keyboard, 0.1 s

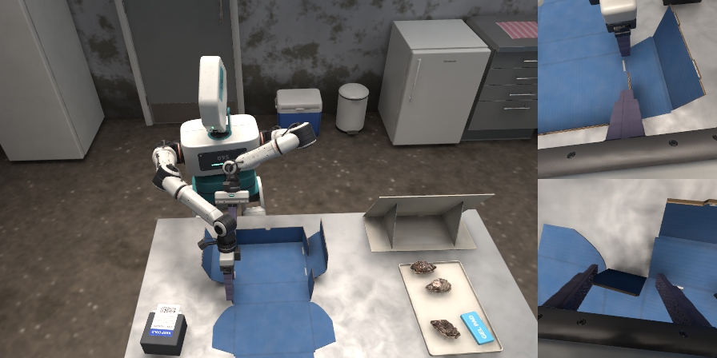R -165 1293 880, 1 96 -28, -4 28 96, 101. L -165 1235 1081, 0 78 -63, -100 -1 -2, 0. Base. Camera 1333, -1 66 75, 100 2 0

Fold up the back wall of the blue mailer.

R> r6 w5 i1 x1
